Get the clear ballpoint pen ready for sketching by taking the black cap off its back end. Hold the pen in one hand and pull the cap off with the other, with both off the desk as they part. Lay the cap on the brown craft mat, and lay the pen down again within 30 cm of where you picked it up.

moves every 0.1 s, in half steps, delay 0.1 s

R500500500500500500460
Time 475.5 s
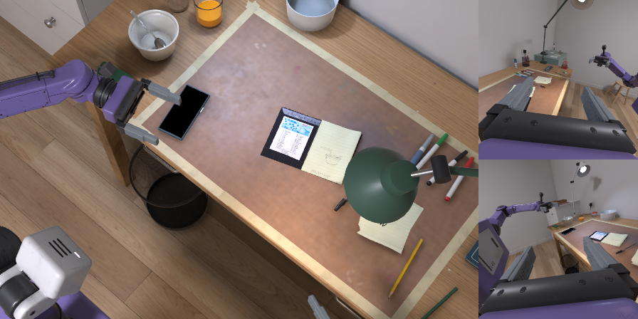C564 R514839337453507588588504547094e495875230 L455832436590507458457504410094e329821423

R504506516497504500460
R511514537494510500460
R521528569492518500500
R530540599489526500500
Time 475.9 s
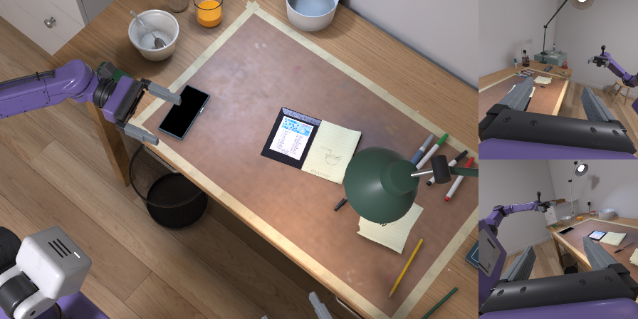C564 R516841342457509590590505543083e497873230 L455832436590507458457504410094e329821423

R537548618486534500460
R541554628484538501480
R544558630482542501500
R546562629482544501500
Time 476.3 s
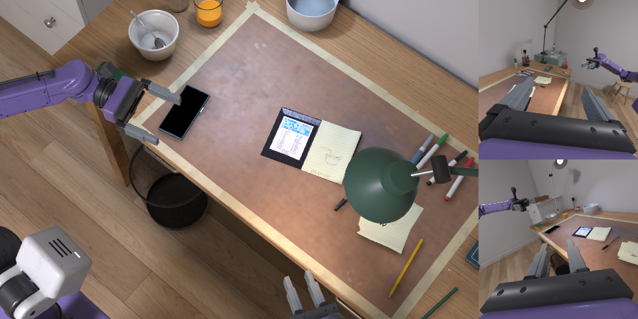C564 R522849361474517595596508525034e508864234 L455832436590507458457504410094e330821423

R543558618482542501500
R537552601483538500500
R532544587486532500500
R528540577489530500500
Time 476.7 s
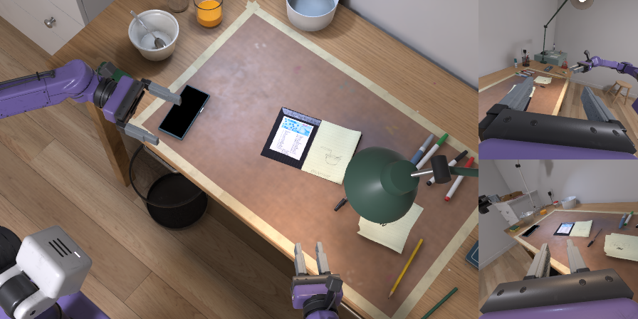C564 R528858378494527596599510503034e520846242 L455832436590507458457504410094e330821423

R526538570489528500500
R526536564489528500500
R529538564489528500500e538462581
R533544571486534500500
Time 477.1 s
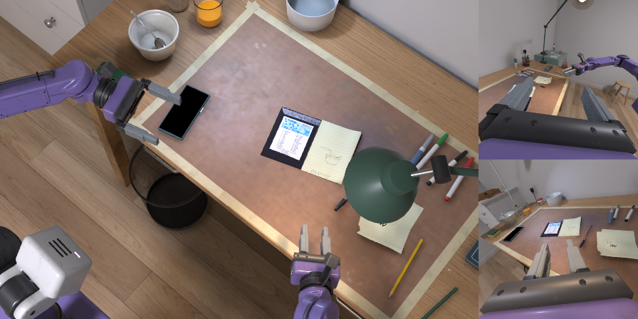C564 R533865389508534594599510488034e527835254 L455832436590507458457504410094e330821423

R539550577484540501500
R540554578482544501500
R540556575482546501500
R539556565482548501500
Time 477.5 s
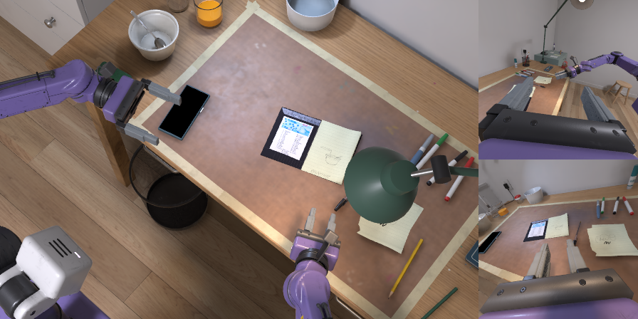C564 R539873401528543586594508466034e533832272 L455832436590507458458504410094e329821423

R539556557480548500500
R538554547480546500500
R534552537482544498500
R528544526486536500500
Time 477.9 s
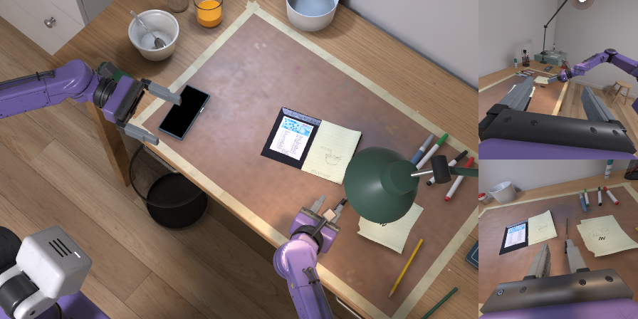C564 R545882409547552572582503444034e533829291 L455832436590507458457504410094e329821423

R520534517489528500500
R513518510492518500500
hold
R503502500
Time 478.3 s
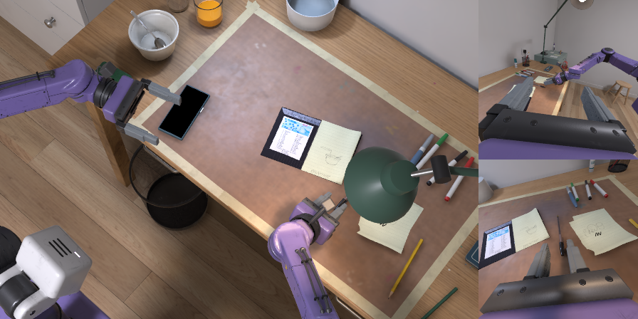C564 R547887412555555562575500434034e532828300 L455832436590507458457504410094e330821423

hold
hold
R513520513
R527538527503500500500
R532552533
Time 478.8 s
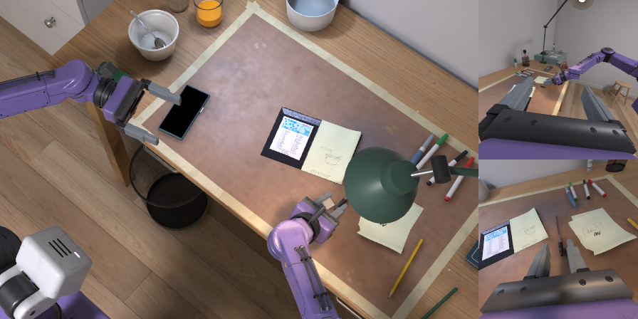C564 R548888412556555562574499433034e532829302 L454832436590507458457504410094e330821423

R529552527
R520544517
R510534510
R506522506
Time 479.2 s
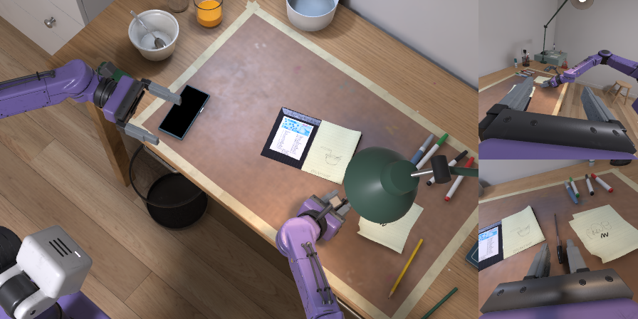C564 R553897417556555562574500433034e532834306 L455832436590507458457504410094e330821423

hold
hold
hold
hold
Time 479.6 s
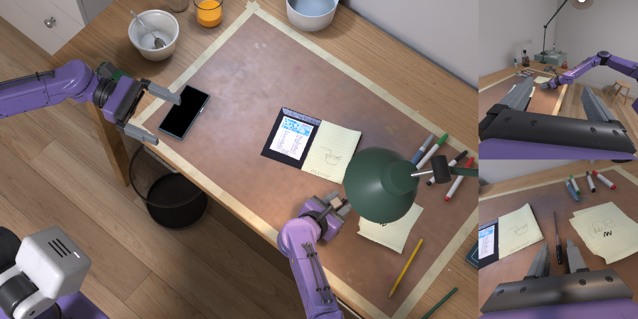C564 R553898417556555562574500433034e531835306 L454832436590507458457504410094e330821423

R500504500499500501466 L501500501500500500460
L500500500500500500460
R499504501 L500500500500500500460
L500500500500500500479
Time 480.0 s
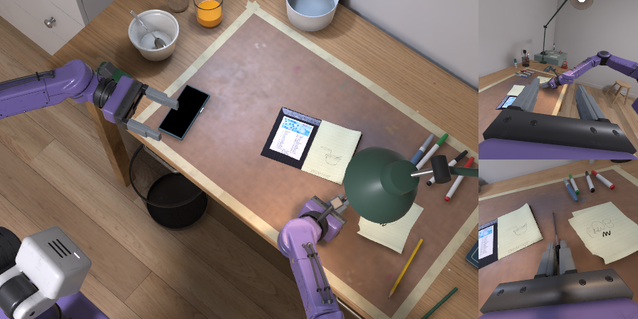C564 R553898417556555562574500433011e531835306 L455832436590507458457504410054e329821423

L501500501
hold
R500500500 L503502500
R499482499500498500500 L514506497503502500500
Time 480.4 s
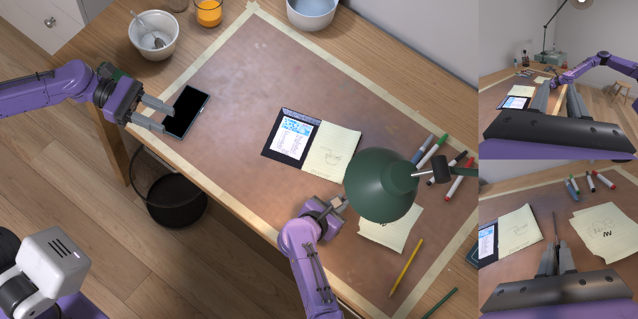C564 R553898417556555562574500433011e531835306 L455832436590507458457504410034e330821423

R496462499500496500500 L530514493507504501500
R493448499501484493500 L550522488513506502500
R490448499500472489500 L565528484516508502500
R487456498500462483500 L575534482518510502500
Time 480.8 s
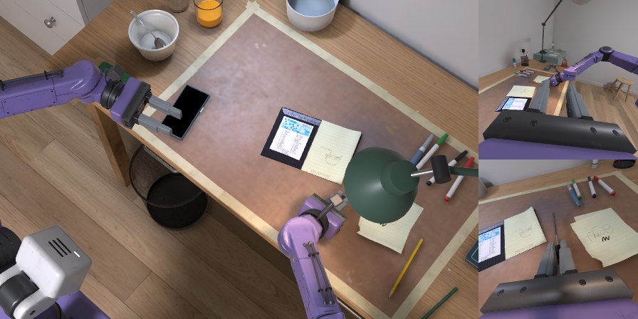C564 R552891417553554566579498438012e532832303 L461835435589510456455509411034e336817426

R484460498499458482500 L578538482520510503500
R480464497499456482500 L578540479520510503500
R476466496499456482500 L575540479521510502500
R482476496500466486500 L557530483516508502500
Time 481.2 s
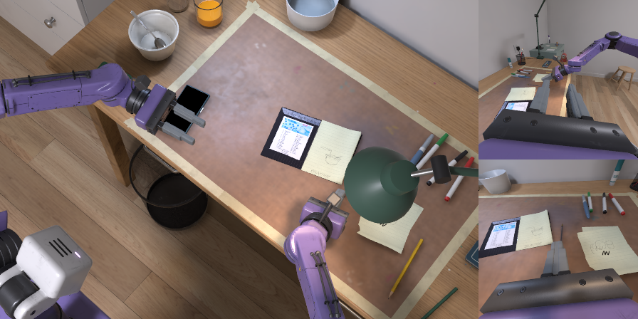C564 R549885417541549577590489458000e533830296 L473841432586516452449518416034e349813430

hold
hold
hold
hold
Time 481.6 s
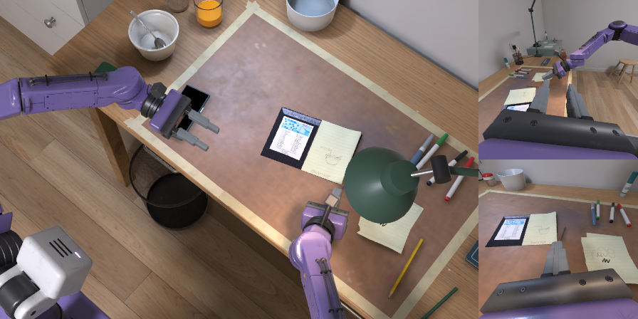C564 R548884416536548580593486466000e533829293 L477843431585519451447521418034e354813430

L500500500
R500500500500502500534
R496502499500508503500
R490506499500516508500
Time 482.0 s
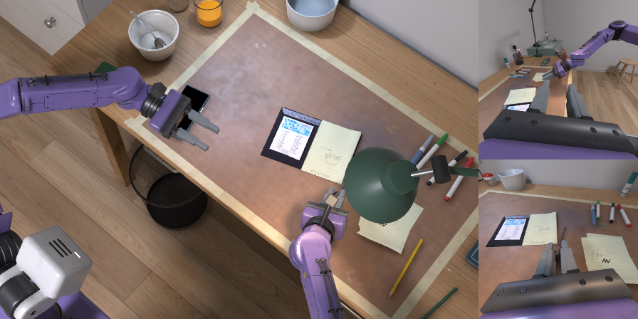C564 R548884416537548580593486465034e533829293 L477843431585519451447521417034e354813430

R484512498501526513500
R484518498500534517500
R486528500498540518500
R493534501498540518500
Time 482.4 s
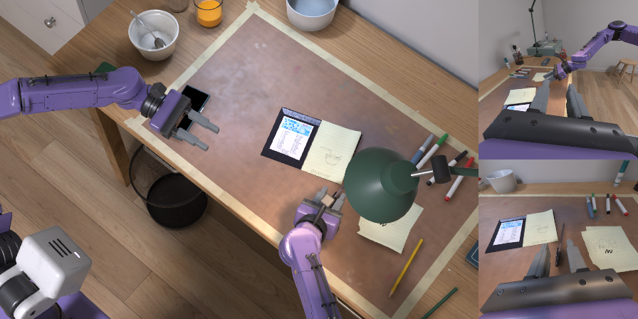C564 R546886416545551573587494451034e533830298 L477843431585519451448521417034e354813430

R499538504498536516500
R504538504500528511500
R507542507500518508500
R510542510
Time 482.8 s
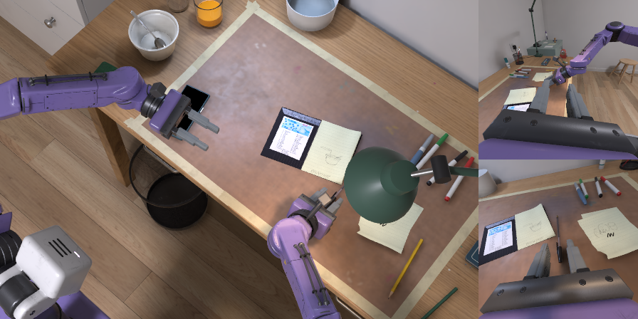C564 R546892417553555564577499437034e531831305 L477843431585519451448521417034e354813430

R507538510
R507528507
R504516504
R501508501
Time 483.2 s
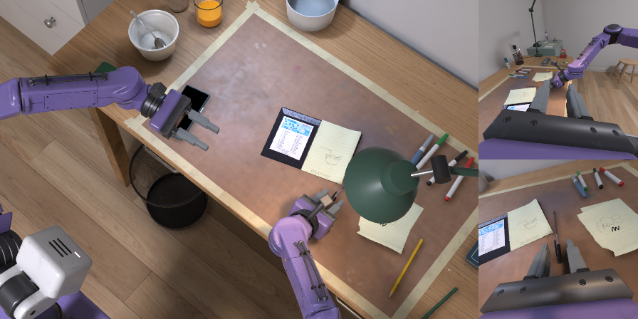C564 R547898418554556564576500435034e531834307 L477843431585519451448521417034e354813430

hold
hold
R500502500500500500466
hold
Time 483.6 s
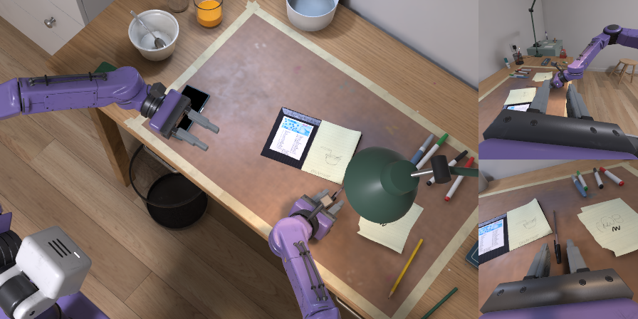C564 R547898418554555564576500435020e531834307 L477843431585519451448521417034e354813430

hold
hold
hold
R499488501 L506504497503502500500
R497466500500498500500 L516508496
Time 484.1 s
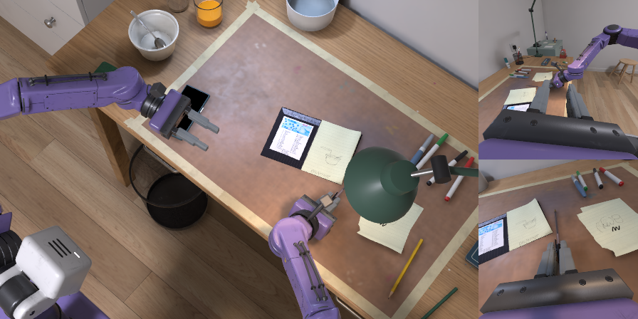C564 R547898418554555564576500435012e531834307 L477843431585519451447521418034e354813430

R494450500500488494500 L528518492508504500500
R492444497500474489500 L538524488511506500500
R489450497500462483500 L547530485516508502500
R486456497500454480500 L551534483517508503500
